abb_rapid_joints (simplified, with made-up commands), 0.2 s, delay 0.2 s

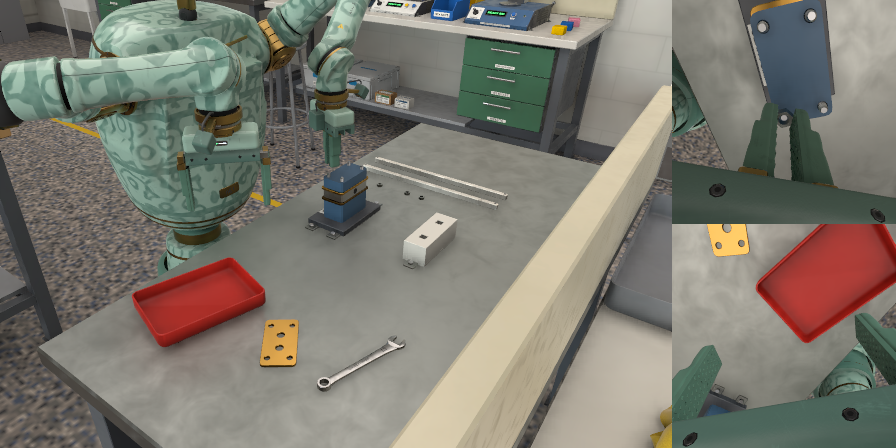R joints 125 52 -103 111 -109 111 -117, 454 -242 213, 1 0 -100, -67 -75 0, 110. L joints 145 17 -133 120 140 -60 157, 394 95 150, 0 0 -100, 92 -39 0, 12. Torso joints 291. Base. Camera 1075 -732 629, -54 67 -51, 78 63 0
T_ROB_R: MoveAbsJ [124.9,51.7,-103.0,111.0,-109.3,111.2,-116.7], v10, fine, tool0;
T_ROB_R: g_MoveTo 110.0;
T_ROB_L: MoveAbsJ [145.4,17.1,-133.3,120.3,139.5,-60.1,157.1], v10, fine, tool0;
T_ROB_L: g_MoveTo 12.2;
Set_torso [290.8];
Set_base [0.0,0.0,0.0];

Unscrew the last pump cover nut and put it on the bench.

T_ROB_R: MoveAbsJ [125.0,51.9,-103.0,111.2,-109.3,111.2,-116.7], v20, fine, tool0;
T_ROB_L: MoveAbsJ [136.4,41.4,-125.6,124.0,131.5,-80.6,116.7], v500, fine, tool0;
T_ROB_L: g_MoveTo 0.0;
Set_base [0.1,0.2,0.0];
